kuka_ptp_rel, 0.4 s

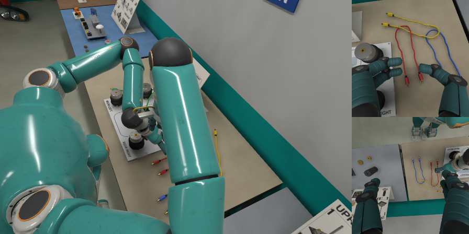R joints 122 72 -52 111 130 -116 -9, 324 -183 1231, 0 0 -100, 0 100 0, 126, tips 0 -75 146, 12 74 147, -12 74 147. L joints 109 45 -94 131 50 -83 -161, 437 43 926, 60 -4 -80, -13 -99 -5, 30, tips 0 24 130, 12 -23 131, -12 -23 131. Torso joints 455. Base. Camera 184 -500 1668, 32 64 -70, 92 -39 6

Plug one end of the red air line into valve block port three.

R: PTP_REL {A1 0.02, A2 0.05, A3 0.03, A4 0.07, A5 0.05, A6 0.01, A7 0.04}
L: PTP_REL {A1 0.02, A2 -0.03, A3 0.01, A4 0.05, A5 0.01, A6 -0.06, A7 0.06}
L: GRIP(30.5)
SET_base({forward 6.9, left -13.8, turn_left 0.59})
